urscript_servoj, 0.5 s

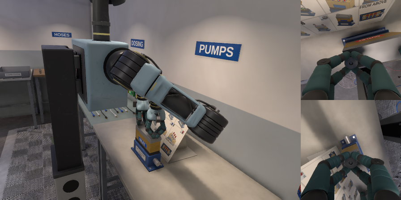R joints 52 36 -84 133 -123 98 117, 271 -71 976, 0 0 -100, -91 41 0, 0, tips 19 -9 129, 19 7 129, -19 8 130, -19 -8 129. L joints 81 32 -108 132 -111 79 -2, 271 65 975, 0 0 -100, -26 -96 0, 0, tips 20 7 129, 19 -8 129, -19 -7 129, -19 8 129. Torso joints 806. Base. Camera -144 -723 1410, 48 82 -32, 87 -49 5
servoj([0.9143, 0.6336, -1.4593, 2.3252, -2.1508, 1.7107, 2.0382]) # right
rq_move(255) # right
set_thumb([0.019, -0.009, 0.129]) # right
set_index([0.019, 0.007, 0.129]) # right
set_middle([-0.019, 0.008, 0.130]) # right
set_ring([-0.019, -0.008, 0.129]) # right
servoj([1.4175, 0.5559, -1.8872, 2.3089, -1.9444, 1.3775, -0.0266]) # left
rq_move(255) # left
set_thumb([0.020, 0.007, 0.129]) # left
set_index([0.019, -0.008, 0.129]) # left
set_middle([-0.019, -0.007, 0.129]) # left
set_ring([-0.019, 0.008, 0.129]) # left
set_torso([0.806])
set_base([0.000, 0.000, 0.0000])

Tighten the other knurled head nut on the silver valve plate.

servoj([0.9081, 0.6331, -1.4499, 2.3231, -2.1510, 1.7158, 2.0757]) # right
rq_move(216) # right
set_thumb([0.019, -0.018, 0.130]) # right
set_index([0.019, 0.017, 0.130]) # right
set_middle([-0.019, 0.018, 0.130]) # right
set_ring([-0.019, -0.018, 0.130]) # right
servoj([1.4079, 0.5602, -1.8753, 2.3050, -1.9383, 1.3841, -0.0768]) # left
rq_move(200) # left
set_thumb([0.018, 0.020, 0.132]) # left
set_index([0.019, -0.021, 0.132]) # left
set_middle([-0.019, -0.021, 0.131]) # left
set_ring([-0.019, 0.020, 0.132]) # left
set_base([0.000, 0.000, 0.0002])
